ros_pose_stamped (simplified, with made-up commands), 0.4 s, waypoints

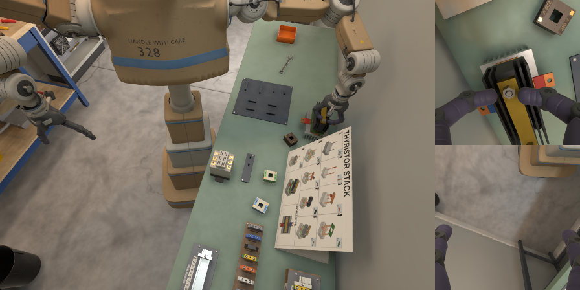R 314 -352 290, 0 0 -100, 0 100 0, 126, tips 0 -74 146, 0 74 147. L 231 610 125, 0 0 -100, -64 -77 0, 21, tips 0 19 130, 0 -18 131. Base. Camera 773 87 918, -51 6 -86, 12 99 -1
right_pose: {position: {x: 0.3137, y: -0.3521, z: 0.2901}, orientation: {x: -0.001, y: -1.000, z: 0.000, w: 0.001}}
right_gripper: {position: 0.1261}
right_thumb: {thumb_x: 0.0000, thumb_y: -0.0744, thumb_z: 0.1461}
right_index: {index_x: 0.0000, index_y: 0.0736, index_z: 0.1467}
left_pose: {position: {x: 0.2313, y: 0.6097, z: 0.1251}, orientation: {x: 0.941, y: -0.339, z: -0.002, w: 0.000}}
left_gripper: {position: 0.0206}
left_thumb: {thumb_x: 0.0000, thumb_y: 0.0188, thumb_z: 0.1297}
left_index: {index_x: 0.0000, index_y: -0.0184, index_z: 0.1309}
base: {forward: 0.0000, left: 0.0000, turn_left: 0.000}

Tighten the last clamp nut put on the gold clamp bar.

right_pose: {position: {x: 0.3138, y: -0.3522, z: 0.2900}, orientation: {x: -0.001, y: -1.000, z: 0.000, w: 0.001}}
left_pose: {position: {x: 0.2315, y: 0.6097, z: 0.1253}, orientation: {x: 0.940, y: -0.341, z: -0.002, w: 0.000}}
left_gripper: {position: 0.0090}
left_thumb: {thumb_x: 0.0000, thumb_y: 0.0128, thumb_z: 0.1307}
left_index: {index_x: 0.0000, index_y: -0.0134, index_z: 0.1309}
base: {forward: -0.0001, left: 0.0001, turn_left: 0.000}
